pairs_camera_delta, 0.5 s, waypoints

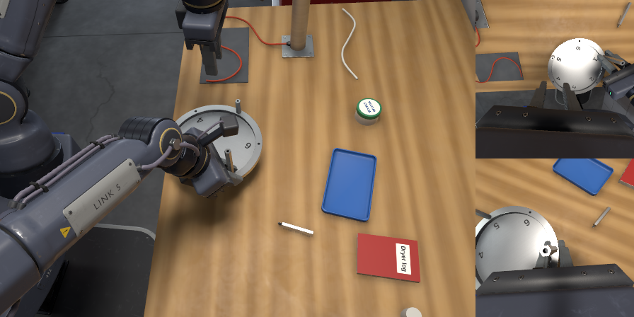R -10 30 713, 49 24 84, 43 77 -47, 14. L -43 -174 681, 6 52 85, -17 84 -51, 30. Camera 1547, -7 -53 -85

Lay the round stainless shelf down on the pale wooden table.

R: position x=+7 y=-1 z=+51 rotation rx=+0.2 ry=+0.2 rz=-0.4 grip=-14 | L: position x=-1 y=+0 z=+0 rotation rx=+0.0 ry=-0.1 rz=+0.0
